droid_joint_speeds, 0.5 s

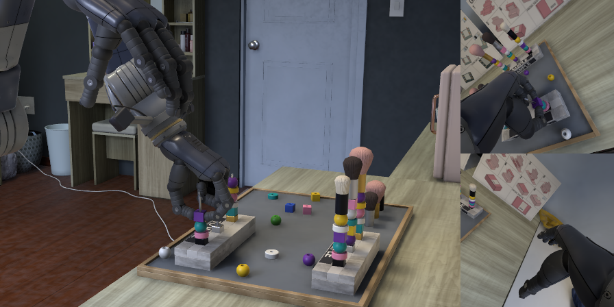R joints 0 28 12 119 2 -111 -12, 460 -245 1098, 0 0 -100, 100 0 0, 96, tips 15 -12 123, 21 106 124, 4 106 125, -13 107 122, -28 104 102. L joints 34 17 -89 96 -16 -78 63, 416 18 874, 0 0 -100, -100 -8 -1, 5, tips 19 -32 106, 18 -60 108, 6 -45 65, -10 -42 58, -22 -41 53. Torso joints 698. Base. Camera 822 -856 1198, -37 90 -22, 92 38 1

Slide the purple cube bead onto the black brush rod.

[0.00, 0.00, 0.00, 0.00, 0.00, 0.00, 0.00, 0.00, 0.000, 0.000, 0.000, 0.000, 0.000, 0.000, 0.000, 0.000, 0.000, 0.000, 0.000, 0.000, 0.000, 0.000, 0.000, 0.01, 0.00, -0.01, 0.00, 0.00, 0.00, 0.00, 0.96, 0.000, 0.003, 0.001, 0.000, -0.007, 0.003, 0.000, 0.000, 0.000, 0.000, 0.000, 0.000, 0.000, 0.000, 0.000, 0.000, 0.000, 0.000, 0.000]
